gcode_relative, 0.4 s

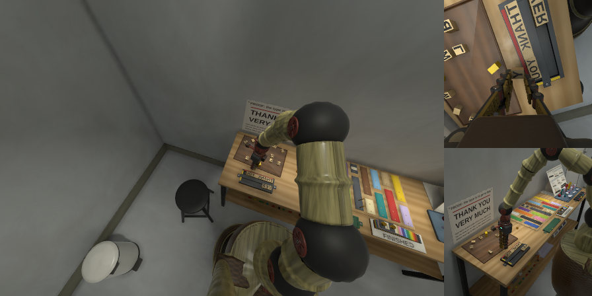R 518 123 82, 2 0 -100, -91 41 -1, 25. Base. Camera 45 212 959, 53 14 -84, 26 -96 0

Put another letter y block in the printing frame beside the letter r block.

G91 G1 X-76.0 Y-42.2 Z-1.3 A0.1 B-0.1 C16.0 S16.1
